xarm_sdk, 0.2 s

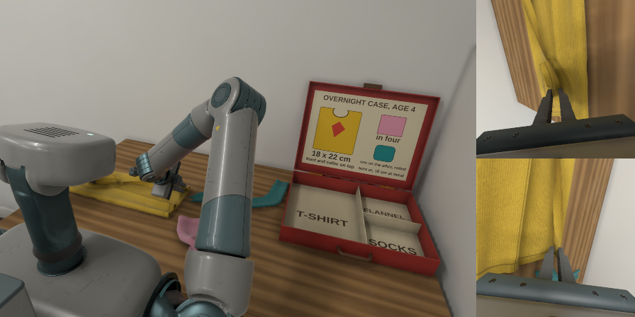R 615 79 28, 70 0 -71, 71 1 70, 10. L 541 393 39, 67 0 -74, -74 -1 -67, 16. Base. Camera -202 -340 651, 85 22 -48, 29 -96 6
right.set_servo_cartesian([615.3, 79.5, 27.8, 135.4, 0.3, 90.3])
right.set_gripper_position(66)
left.set_servo_cartesian([541.2, 392.9, 38.7, -138.0, -0.2, -89.7])
left.set_gripper_position(106)
base.move(0.0, 0.0, 0.0)

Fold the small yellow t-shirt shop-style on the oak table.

right.set_servo_cartesian([621.2, 79.6, 33.7, 135.4, 0.3, 90.3])
right.set_gripper_position(196)
left.set_servo_cartesian([547.2, 393.0, 44.4, -138.0, -0.2, -89.7])
left.set_gripper_position(187)
base.move(-0.1, 0.0, 0.0)
